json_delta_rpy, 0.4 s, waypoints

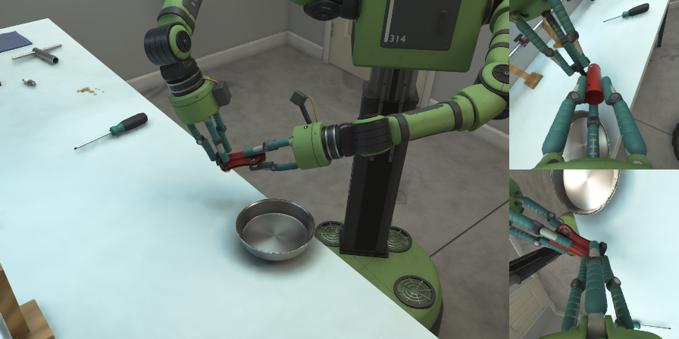R 486 -390 136, 2 36 -93, 88 -44 -16, 24. L 471 -327 122, -8 -93 -35, -100 9 0, 27. Camera 1285 -219 712, -79 -10 -60, -13 99 0

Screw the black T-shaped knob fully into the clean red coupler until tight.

{"right": {"position": {"x": 2.3, "y": 0.5, "z": 0.3}, "rotation": {"roll": -4.2, "pitch": 14.0, "yaw": -39.5}, "grip": 0.01}, "left": {"position": {"x": 0.7, "y": 0.7, "z": 0.9}, "rotation": {"roll": -0.3, "pitch": 0.2, "yaw": 0.4}, "grip": 0.00}}
